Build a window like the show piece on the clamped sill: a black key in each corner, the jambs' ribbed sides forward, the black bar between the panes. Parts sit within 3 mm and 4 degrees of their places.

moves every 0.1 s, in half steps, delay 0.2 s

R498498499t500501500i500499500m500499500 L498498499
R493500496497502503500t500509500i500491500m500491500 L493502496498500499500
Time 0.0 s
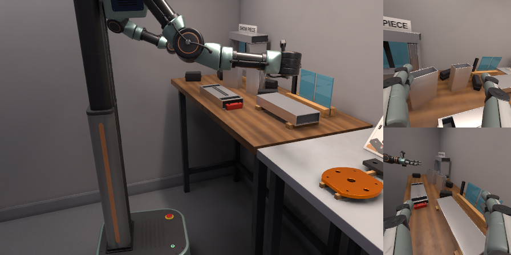C521 R581560562512521597599489490126t500425646i512574647m488574647e496532515 L530565707599512502503493400126t500575645i512426647m488426647e401522707

R485502493494502506500t500512500i500488500m500488500 L487506489496498501500
R471506484487506515500t500511499i500489499m500489499 L470516476489494503500
R455510477479512525500t500508499i500490499m500490499 L454524460482492505500
R442516471475516532500t500506500i500489500m500489500 L442532452479490506500
R438516470475516532500t500506500i500488500m500488500 L441530449478488503500
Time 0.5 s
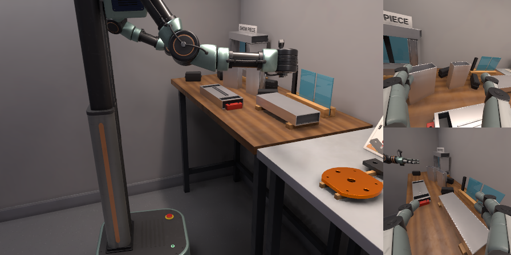C521 R578561560514529595599496487105t500438646i512560647m488560647e492534513 L527568704599513504506487401126t500575645i512426647m488426647e399523705

R449514475479514525500t500506500i500488500m500488500 L452524459480490502500
R468510483484510518500t500507500i500488500m500488500 L467516472486494504500
R483504493492504510500t500508500i500489500m500489500 L483510488493496502500
R494500500497502503500t500509500i500495500m500495500 L494504498497498501500
R497500501t500509500i500496500m500496500
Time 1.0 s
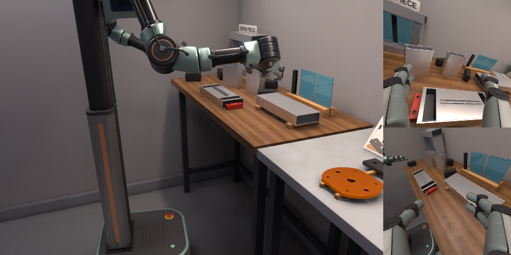C521 R566565554516550585595514474078t500448646i512543647m488543647e477537503 L514575694598518510514472405126t500575645i512426647m488426647e388525691

Rt500509500
Rt500501500i500496500m500496500
Rt500513498i500487498m500487498
Rt500504500i500498500m500498500
R496496499t500515498i500493499m500493499 L496498499
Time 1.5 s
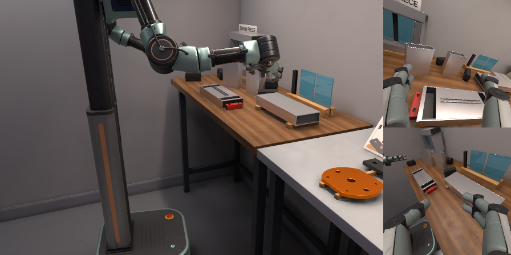C521 R565566554516550585595515473061t500458646i512536647m488536647e477537502 L514575694598518510515471405126t500575645i512426647m488426647e388525690

Rt500497501i500506501m500506501
L496498499
hold
Ri500503500m500503500
hold
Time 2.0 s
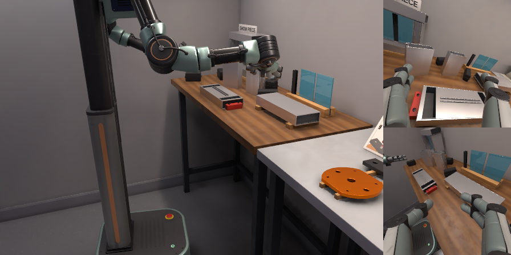C521 R565565554516550585595515473054t500463646i512535647m488535647e476536502 L514575694598518510515471405126t500575645i512426647m488426647e388525690

B501500504
B502501511
B504502519
B505503527
B507504534
B508504541
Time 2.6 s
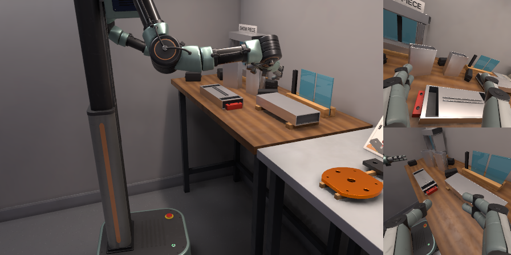C521 R567565558514550585596515476058t500462646i512537647m488537647e480536504 L512575696597518513518471406126t500575645i512426647m488426647e386525689

B510505548
B510506553
B511507560
L497498501 B512507565
B514507570
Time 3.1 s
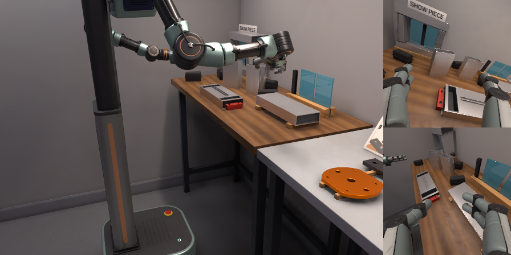C521 R575565584500550586599515491058t500462646i512537647m488537647e498536516 L499575712594518528533471410126t500575645i512426647m488426647e375525684

B515508575
B515509578
B515509581
B516509584
B516510587
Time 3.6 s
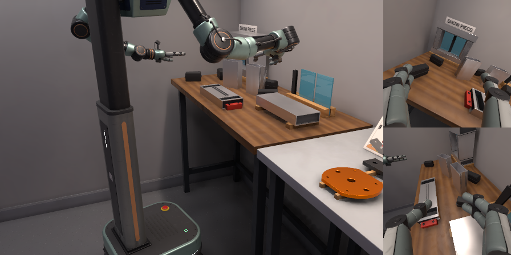C521 R580566628478550583597515517058t500462646i512537647m488537647e522536543 L473575732584518552555471421126t500575645i512426647m488426647e360525674

B516510584
B516510587
B517510587
B516510585
B516509583
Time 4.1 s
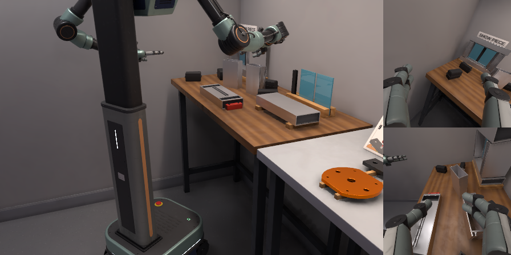C521 R569565681453550572587515546058t500462646i512537647m488537647e541536582 L436575746564518575576471442126t500575645i512426647m488426647e347525656

B515509581
B515508576
B514508573
B513507569
B512507563
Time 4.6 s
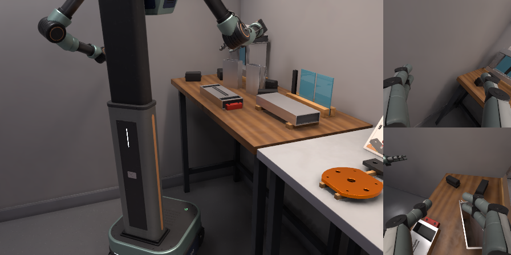C521 R545566726434550555570515570058t500462646i512537647m488537647e547536623 L398575749539518590590471467126t500575645i512426647m488426647e340525636

B511506557
B510506552
B509505546
B507504537
B506503531
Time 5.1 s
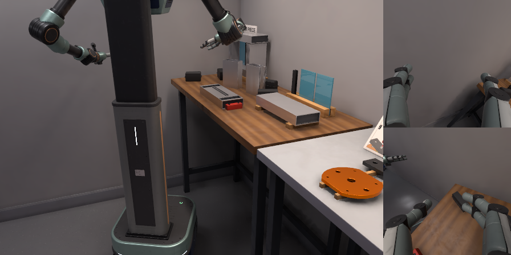C521 R518565754423550539552515584058t500462646i512537647m488537647e544536654 L369575743517518597595471489126t500575645i512426647m488426647e338525620

B504502523
B503502517
B502501509
hold
hold
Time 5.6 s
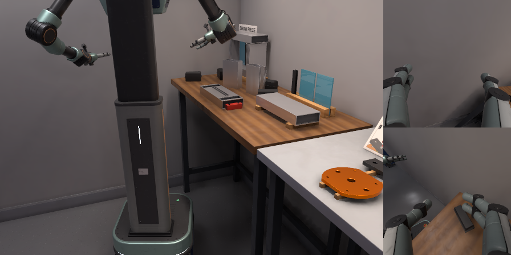C521 R503565765419550530543515589058t500462646i512537647m488537647e539536668 L357575738507518598596471499126t500575645i512426647m488426647e339525613

hold
hold
hold
hold
R506504500497504497500
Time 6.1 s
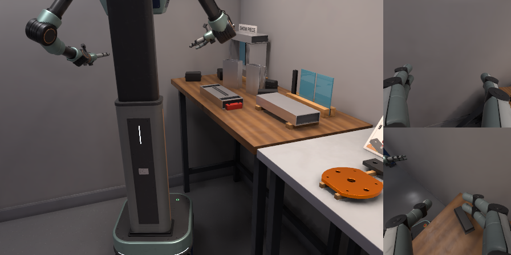C521 R503565765419550530542515589058t500462646i512537647m488537647e539536669 L356575738506518598596471499126t500575645i512426647m488426647e339525612

R517510506492510493500
R534522513483520486500
R548534520477530480500
R563544525473538474500
R570550531469546471500
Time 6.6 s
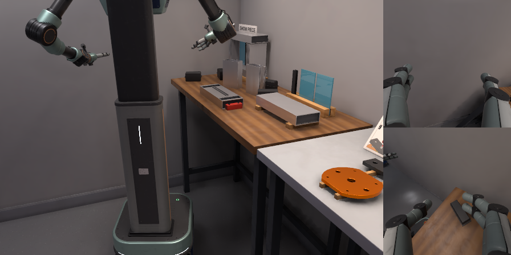C521 R508569767426559533553519583058t500462646i512537647m488537647e540536669 L356575738506518598596471499126t500575645i512426647m488426647e339525612

R573554534470550469500
R577558535470550469500
R581558537474552469500
R581558537477552467500
R572554532481548469500
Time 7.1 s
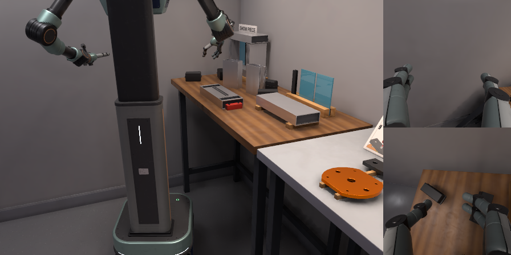C521 R528584776460583538586519548058t500462646i512537647m488537647e537536675 L356575738506518598596471499126t500575645i512426647m488426647e339525612

R562548529486542470500
R544534521492530479500
R527520513496518486500
R513508504498508493500
R504502499
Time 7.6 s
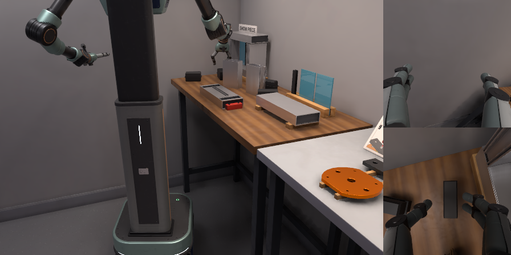C521 R545597784493594535599502513058t500462646i512537647m488537647e530534686 L356575738506518598596471499126t500575645i512426647m488426647e339525612

hold
hold
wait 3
R498498499
hold
hold
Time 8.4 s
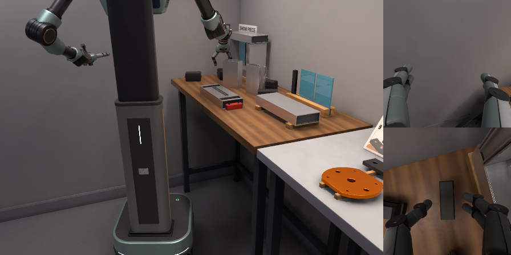C521 R546598785496594534599500510058t500462646i512537647m488537647e529534688 L356575738506518598596471499126t500575645i512426647m488426647e339525612

hold
R501504498
R501512498
R501526498501502498500
R501536498t500504500i500496500m500496500
R499540497t500512500i500488500m500488500
